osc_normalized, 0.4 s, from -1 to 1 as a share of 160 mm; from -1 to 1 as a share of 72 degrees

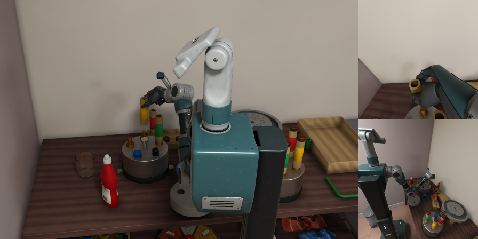R 299 -652 1106, 77 -4 -64, -3 -100 3, 24, tips 15 27 124, 23 66 125, 7 67 125, -10 42 56, -22 42 51. Base. Camera 128 1001 2010, 1 -86 -51, -100 -2 1

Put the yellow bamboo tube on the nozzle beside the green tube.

[0.020, 0.039, -0.086, 0.000, 0.003, 0.017, 0.81, 0.000, 0.000, 0.000, 0.000, 0.000, 0.000, 0.000, 0.000, 0.000, 0.000, 0.000, 0.000, 0.000, 0.000, 0.000, 0.000, 0.000, 0.000]
